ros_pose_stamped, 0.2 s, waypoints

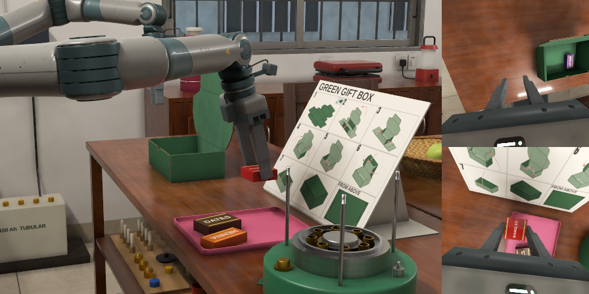R 687 -425 105, 26 1 -97, 9 -100 1, 57. L 635 266 162, 0 -17 -98, 2 -98 17, 44. Camera 174 -1673 439, 32 93 -21, 95 -32 0
right_pose: {position: {x: 0.6871, y: -0.4246, z: 0.1051}, orientation: {x: -0.990, y: -0.046, z: -0.130, w: 0.001}}
right_gripper: {position: 0.0575}
left_pose: {position: {x: 0.6352, y: 0.2655, z: 0.1617}, orientation: {x: 0.996, y: 0.012, z: 0.000, w: 0.088}}
left_gripper: {position: 0.0436}

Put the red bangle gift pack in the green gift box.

right_pose: {position: {x: 0.6741, y: -0.3303, z: 0.1158}, orientation: {x: -0.991, y: -0.032, z: -0.127, w: 0.005}}
right_gripper: {position: 0.0525}
left_pose: {position: {x: 0.6353, y: 0.2655, z: 0.1618}, orientation: {x: 0.996, y: 0.012, z: 0.000, w: 0.088}}
